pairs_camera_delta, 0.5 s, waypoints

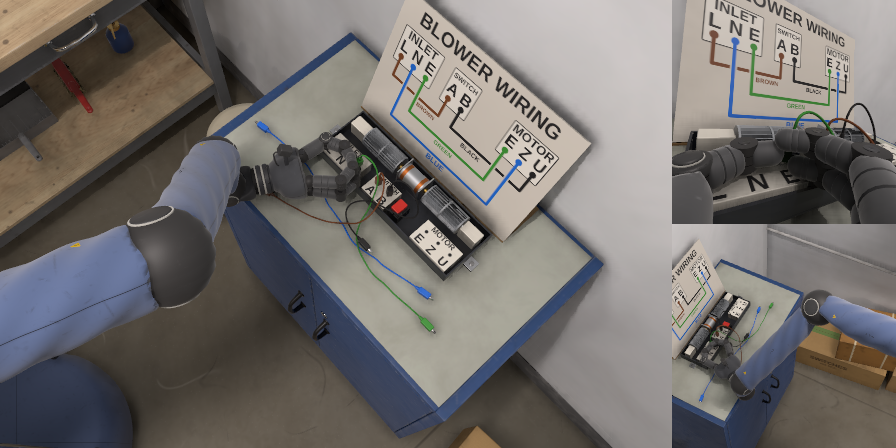R 42 -128 1256, 97 -21 11, 24 84 -48, 0, tips 0 -12 158, 15 1 156, -15 15 162. Base. Camera 1184, 0 -36 -93

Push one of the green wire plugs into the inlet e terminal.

position x=+1 y=+2 z=+0 rotation rx=-0.5 ry=+0.4 rz=-0.3 grip=+1 thumb thumb_x=+0 thumb_y=-3 thumb_z=+0 index index_x=+0 index_y=+3 index_z=+0 middle middle_x=+0 middle_y=+3 middle_z=+0 | base forward=+0 left=+0 turn_left=+0.0
